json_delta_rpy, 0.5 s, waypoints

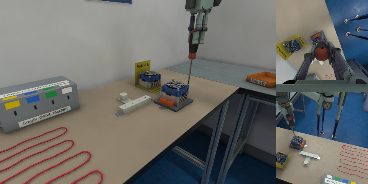R 674 -177 1073, 0 0 -100, -93 36 0, 33. Base. Camera 314 400 1128, 71 -59 -40, -64 -77 1

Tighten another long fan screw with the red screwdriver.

{"arm": {"position": {"x": 0.6, "y": -0.1, "z": 5.5}, "rotation": {"roll": 0.0, "pitch": 0.2, "yaw": 11.4}, "grip": 0.19}, "base": {"forward": -0.1, "left": 0.0, "turn_left": 0.0}}
